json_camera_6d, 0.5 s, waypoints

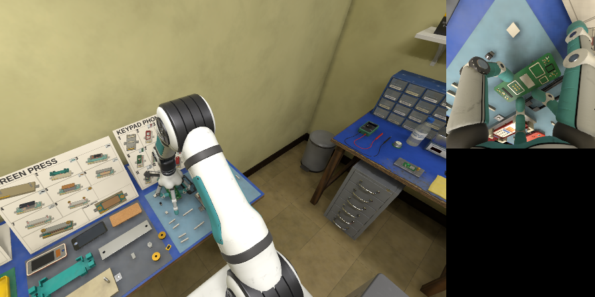R -221 199 992, 0 73 69, 84 -37 39, 43, tips 0 -32 133, 103 -33 137, 17 23 133, -17 23 133, -103 -33 137. Base. Camera 849, 0 -73 -69
{"arm": {"position": [-0.221, 0.199, 0.992], "rotation": [-0.537, -0.580, 0.613, 0.844, -0.367, 0.391], "gripper": 0.043, "thumb": [0.000, -0.032, 0.133], "index": [0.103, -0.033, 0.137], "middle": [0.017, 0.023, 0.133], "ring": [-0.017, 0.023, 0.133], "little": [-0.103, -0.033, 0.137]}, "base": [0.000, 0.000, 0.000]}

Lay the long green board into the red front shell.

{"arm": {"position": [-0.221, 0.185, 0.979], "rotation": [-0.537, -0.580, 0.613, 0.844, -0.367, 0.391], "gripper": 0.040, "thumb": [0.000, -0.030, 0.132], "index": [0.101, -0.032, 0.138], "middle": [0.016, 0.023, 0.132], "ring": [-0.016, 0.021, 0.132], "little": [-0.101, -0.033, 0.139]}, "base": [0.000, 0.000, 0.000]}
